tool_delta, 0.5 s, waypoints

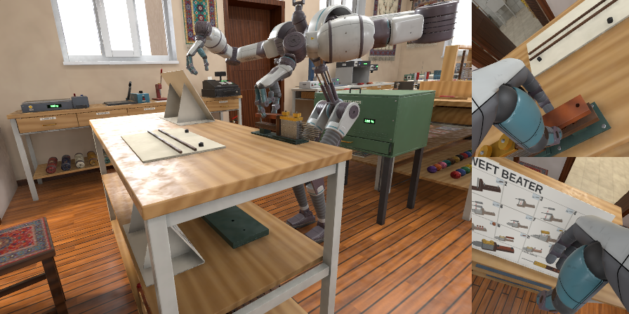R -209 -60 1673, 31 95 -4, -87 27 -41, 50, tips 21 23 153, 30 93 155, 6 93 155. L 117 125 988, 2 100 -3, 84 0 54, 14, tips 21 -34 153, 23 -81 155, 9 -56 79. Camera 1034, -1 29 96, 100 4 0

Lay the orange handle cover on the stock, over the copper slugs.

R500500500500500500501t500499500 L501500512499501501486t502486496i502515496m500500500
